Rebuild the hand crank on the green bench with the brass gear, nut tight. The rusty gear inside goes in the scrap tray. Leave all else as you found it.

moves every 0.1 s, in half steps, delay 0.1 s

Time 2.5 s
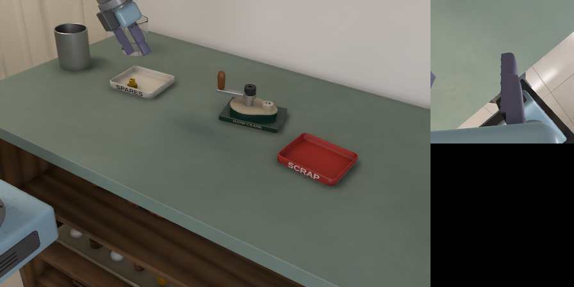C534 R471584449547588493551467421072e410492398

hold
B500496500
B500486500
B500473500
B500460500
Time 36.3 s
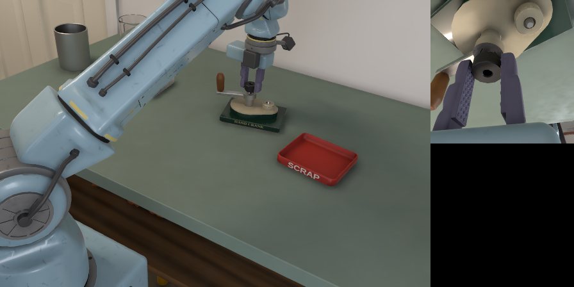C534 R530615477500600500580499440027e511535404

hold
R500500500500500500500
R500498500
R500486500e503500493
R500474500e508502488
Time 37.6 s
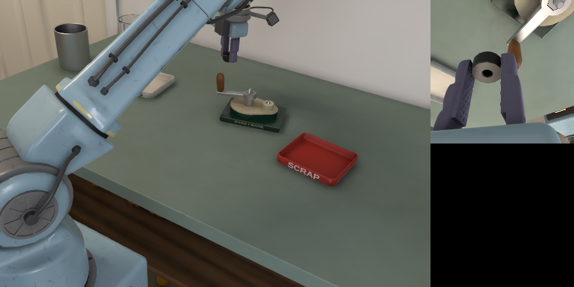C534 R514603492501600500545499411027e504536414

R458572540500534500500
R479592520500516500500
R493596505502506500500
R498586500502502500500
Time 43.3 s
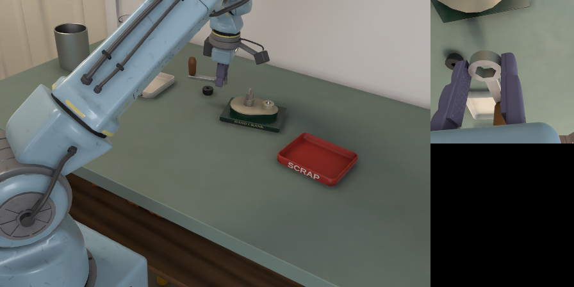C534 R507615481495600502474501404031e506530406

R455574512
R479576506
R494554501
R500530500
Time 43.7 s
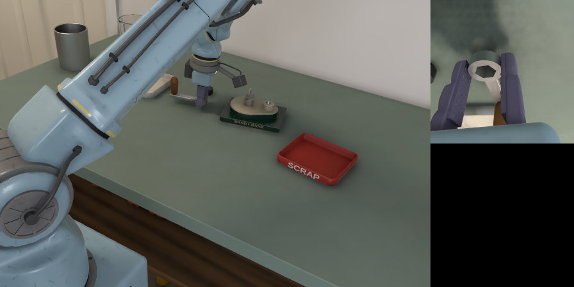C534 R498631483493600503474501404031e506537413

R500510500
hold
hold
R500502500500500500510
hold
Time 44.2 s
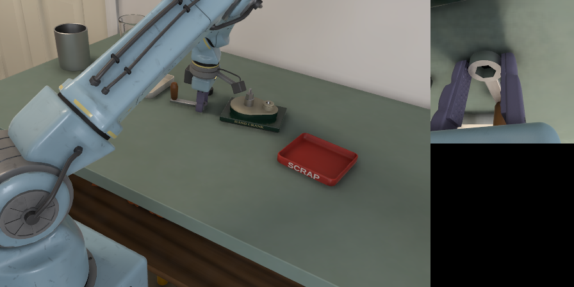C534 R499633483493600503474501404031e507539414

hold
hold
R500494498
R499478496
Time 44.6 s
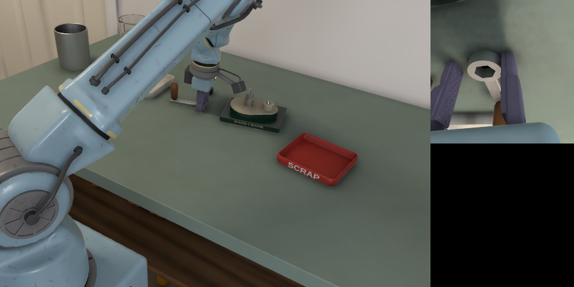C534 R499633483494600503474501404041e507539414

R501452496
R504426497500498500500
R521420494503488493491
R545426488506476487500e495460460
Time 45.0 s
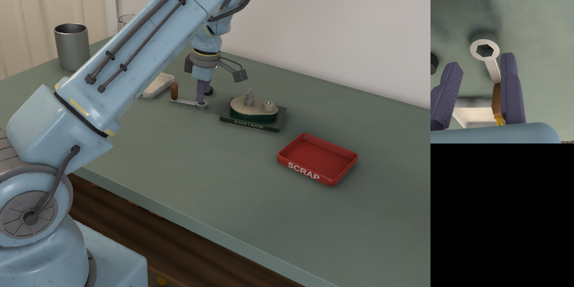C534 R499623482494600503474502403041e505533410

R567448480507466481500e505470459
R587474474505458473500e509480462
R594490471505452469500
R596496471502452467500
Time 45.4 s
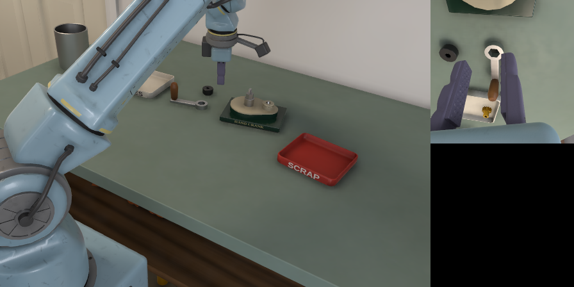C534 R513612478507599508499508400032e505526402

R592500471498454468500
R587504474497458470500
R566512480498468476500
R536524487500482486500
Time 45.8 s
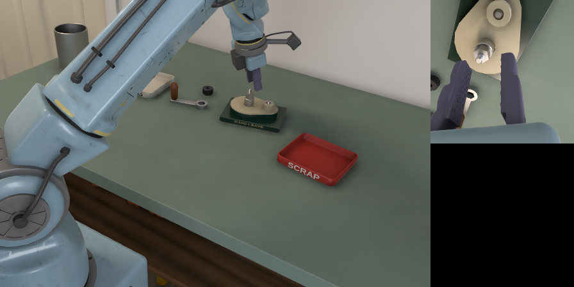C534 R533611472527595513536503407032e507524395

R513522496499492494500
R504512499
hold
hold
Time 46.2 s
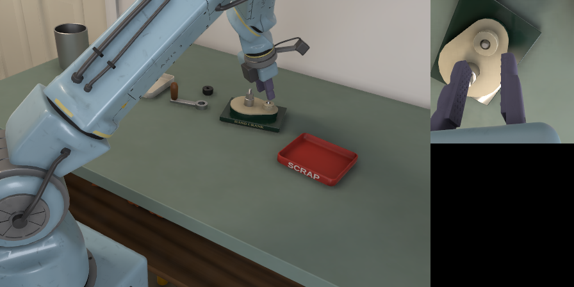C534 R538615470532594515544499410032e508525395

R507510507
R514522512
R516532511
R511534506e518526509
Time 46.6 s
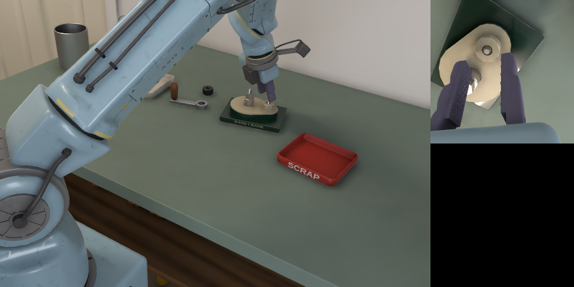C534 R540618472532594515544499410032e510527397

R503530504
R500522502502500500496
R498512502
R498504502
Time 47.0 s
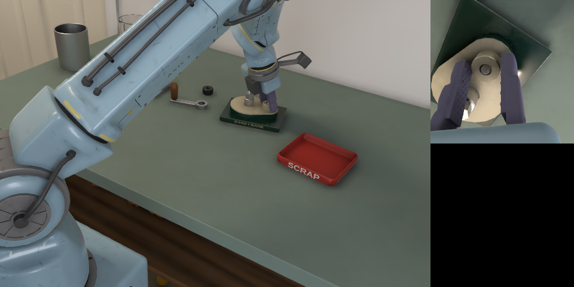C534 R541624473532594515544500410028e512532398

R498500502
R498500502500500500472
hold
R500500500
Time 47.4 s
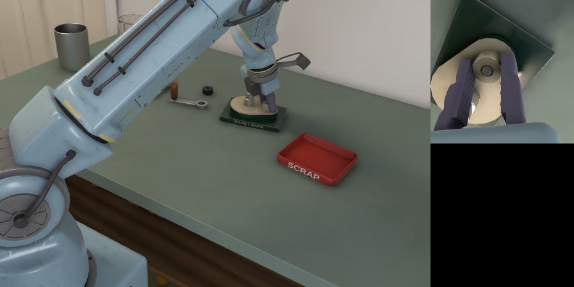C534 R541624473532593516544500410026e512532399

hold
R500498500
R500486500
R500472500
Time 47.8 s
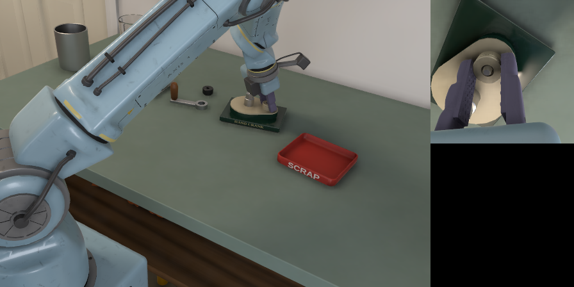C534 R541624473532593516544500410026e512532399

R500462500
R500458500
R497452494
R489454484
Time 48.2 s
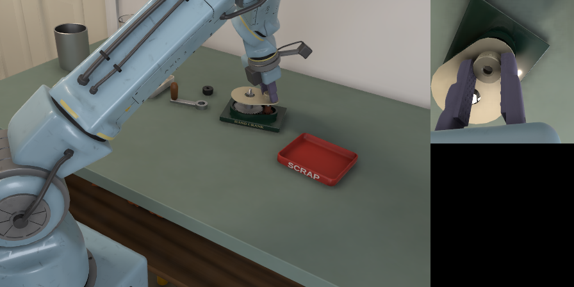C534 R541617473532593516544500410026e510528397

R475468460
R458486438
R448504426e477458453
R448520426498500502500
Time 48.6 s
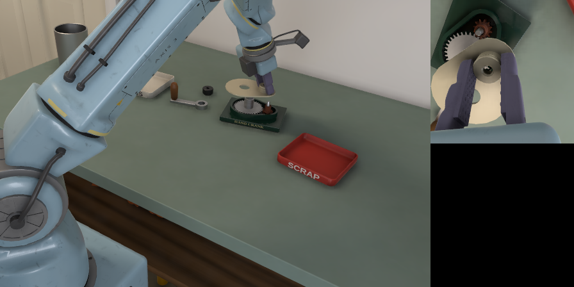C534 R535610465532593516544500410026e505519390

R458546438
R470572455
R484580478
R495574493
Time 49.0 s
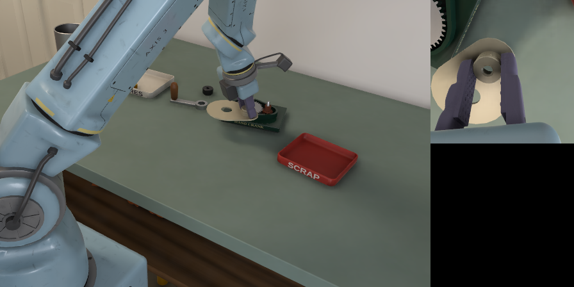C534 R526620451532594515544500410026e503516386

R498550498
R500526500
R500510500
hold
